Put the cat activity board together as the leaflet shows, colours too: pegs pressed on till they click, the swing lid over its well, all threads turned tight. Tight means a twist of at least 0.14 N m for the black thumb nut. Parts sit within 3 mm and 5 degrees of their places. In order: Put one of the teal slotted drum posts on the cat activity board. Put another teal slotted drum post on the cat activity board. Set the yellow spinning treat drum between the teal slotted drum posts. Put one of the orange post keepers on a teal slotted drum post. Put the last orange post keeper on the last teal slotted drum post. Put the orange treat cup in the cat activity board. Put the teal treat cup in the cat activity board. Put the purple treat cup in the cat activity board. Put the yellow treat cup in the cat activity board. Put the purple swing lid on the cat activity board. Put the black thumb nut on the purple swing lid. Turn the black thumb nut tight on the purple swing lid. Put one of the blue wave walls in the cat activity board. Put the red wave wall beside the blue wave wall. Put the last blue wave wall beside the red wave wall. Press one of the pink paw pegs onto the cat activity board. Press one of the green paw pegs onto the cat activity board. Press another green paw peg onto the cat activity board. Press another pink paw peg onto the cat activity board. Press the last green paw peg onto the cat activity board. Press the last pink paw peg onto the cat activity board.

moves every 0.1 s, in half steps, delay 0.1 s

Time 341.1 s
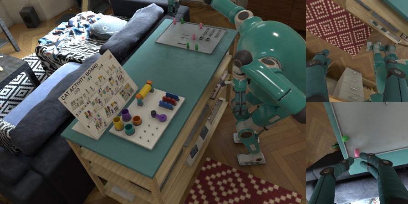C546 R506761717499600500436499423013t500484645i512514647m488514647e567714675 L567730454500600500504500600126t500575645i512426647m488426647e617707411

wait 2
R500502500t500495500i500505500m500505500
hold
R501508502502500499500t500496500m500504500
R502518504
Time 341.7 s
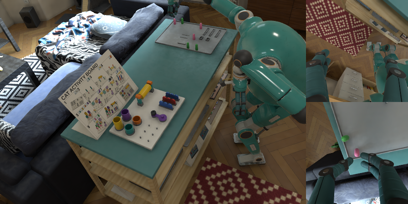C546 R506761717499600500436500424019t500481645i512517647m488517646e567714675 L567730454500600500504500600126t500575645i512426647m488426647e617707411

R502534504
R501542502500502500500
R500536500
R499524498
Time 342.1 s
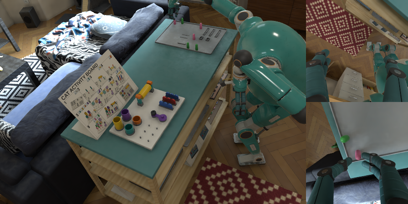C546 R507767718500600501435501424022t500480645i512519647m488519647e569717676 L567730454500600500504500600126t500575645i512426647m488426647e617707411

R499512498
R500506500
hold
hold
